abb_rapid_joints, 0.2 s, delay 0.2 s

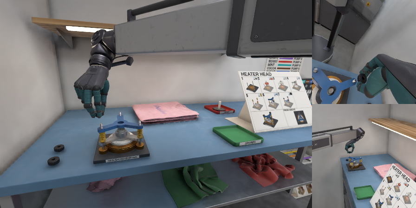R joints -41 90 274 32 -109 -119, 509 512 151, 0 1 -100, -97 26 0, 21, tips 15 28 122, 23 64 123, 6 65 123, -8 28 64, -17 31 56. Torso joints 715. Base. Camera 72 425 291, 95 -18 -26, -18 -98 2
MoveAbsJ [-40.9,89.8,274.2,32.3,-109.0,-119.0], vmax, fine, tool0;
g_MoveTo 20.8;
Set_thumb [15.3,28.4,121.7];
Set_index [23.4,63.9,123.0];
Set_middle [6.0,64.5,122.8];
Set_ring [-8.3,28.2,63.8];
Set_little [-17.1,31.3,55.9];
Set_torso [714.8];
Set_base [0.0,0.0,0.0];

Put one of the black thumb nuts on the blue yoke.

MoveAbsJ [-41.7,88.8,281.1,29.7,-111.8,-124.9], vmax, fine, tool0;
g_MoveTo 5.8;
Set_thumb [17.3,46.1,115.7];
Set_index [22.0,54.2,120.8];
Set_middle [5.4,54.8,118.7];
Set_ring [-8.2,28.3,63.5];
Set_little [-16.2,31.0,57.1];
